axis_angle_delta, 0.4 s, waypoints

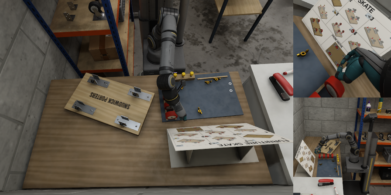R 555 98 97, -7 15 -99, 93 37 -1, 4, tips 14 26 91, 15 49 91, 6 37 57. Base. Camera 842 -33 890, -44 -4 -90, 1 100 -5

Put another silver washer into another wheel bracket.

position: 2.3 -17.5 -0.4; rotation: 0.90 0.35 0.26 5.4; gripper: 0.0; thumb: 0.0 0.3 -0.1; index: 0.0 -0.2 -0.1; middle: 0.0 0.0 0.0
base: 0.0 0.0 0.0
